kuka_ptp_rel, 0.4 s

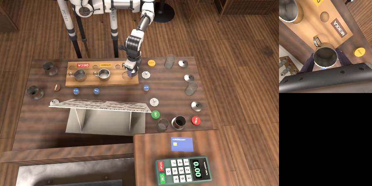R joints -99 88 81 121 -93 -98 -83, 564 262 89, 0 1 -100, -88 48 0, 66. Torso joints 634. Base. Camera 1150 193 973, -44 10 -89, 8 99 7

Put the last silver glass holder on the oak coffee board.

PTP_REL {A1 0.43, A2 -1.78, A3 3.85, A4 3.66, A5 3.42, A6 2.15, A7 -19.89}
GRIP(61.3)
SET_torso({t1 3.3})
